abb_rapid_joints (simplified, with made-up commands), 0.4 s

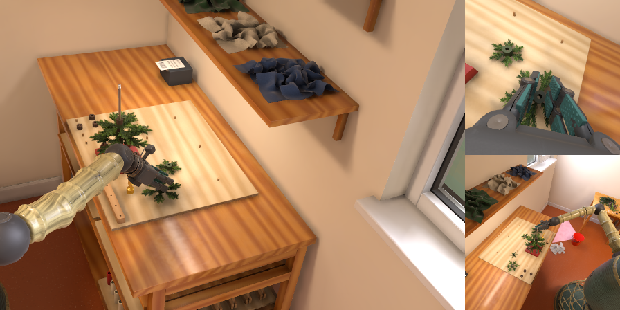R joints 105 44 70 108 -117 -44 -129, 863 -84 890, 62 33 -71, 47 -88 0, 22. Torso joints 515. Camera 699 -1456 2084, 21 77 -61, 98 -18 12
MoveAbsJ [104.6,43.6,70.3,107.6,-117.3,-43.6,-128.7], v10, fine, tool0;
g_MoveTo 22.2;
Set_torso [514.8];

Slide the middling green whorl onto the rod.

MoveAbsJ [110.9,42.5,74.0,108.2,-108.4,-49.7,-131.1], v300, fine, tool0;
g_MoveTo 0.0;
